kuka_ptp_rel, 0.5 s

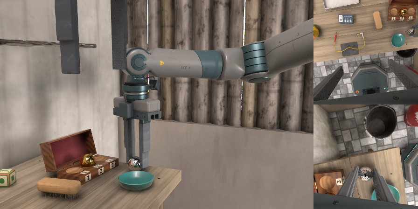R joints 64 42 -68 87 -109 93 -29, 661 -315 27, 0 0 -100, -94 35 0, 39. L joints 100 13 -83 91 -80 99 -100, 584 -21 290, 0 0 -100, 0 -100 0, 128. Torso joints 641. Camera 313 408 303, 37 -92 -16, -93 -37 -1

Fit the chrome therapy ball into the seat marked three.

R: PTP_REL {A1 2.03, A2 0.28, A3 0.66, A4 1.43, A5 1.09, A6 2.79, A7 2.46}
R: GRIP(1.2)
L: PTP_REL {A1 0.01, A2 0.05, A3 0.01, A4 0.12, A5 0.01, A6 -0.01, A7 0.07}
